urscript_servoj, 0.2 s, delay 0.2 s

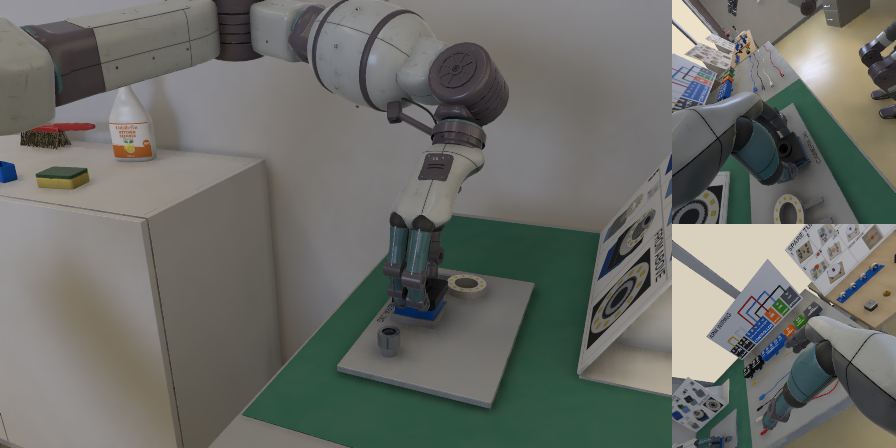R joints 82 29 -16 121 70 -86 94, 701 -41 282, -9 93 -36, 93 -5 -36, 119, tips 21 -14 152, 30 130 154, 6 130 155. L joints 97 105 -71 101 132 -70 -79, 480 633 56, 0 0 -100, -42 91 0, 50, tips 21 -21 153, 34 -92 155, 9 -92 154. Torso joints 291. Camera 942 123 406, -72 59 -37, 64 76 -4
servoj([1.4242, 0.5111, -0.2712, 2.1084, 1.2164, -1.5037, 1.6364]) # right
rq_move(0) # right
set_thumb([0.021, -0.014, 0.152]) # right
set_index([0.030, 0.130, 0.154]) # right
set_middle([0.006, 0.130, 0.155]) # right
servoj([1.6930, 1.8405, -1.2411, 1.7606, 2.3109, -1.2143, -1.3817]) # left
rq_move(147) # left
set_thumb([0.021, -0.021, 0.153]) # left
set_index([0.034, -0.092, 0.155]) # left
set_middle([0.009, -0.092, 0.154]) # left
set_torso([0.291])

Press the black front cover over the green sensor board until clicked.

servoj([1.6856, 1.8362, -1.2543, 1.7586, 2.3116, -1.1976, -1.3942]) # left
rq_move(179) # left
set_thumb([0.022, -0.031, 0.152]) # left
set_index([0.033, -0.087, 0.154]) # left
set_middle([0.009, -0.088, 0.153]) # left
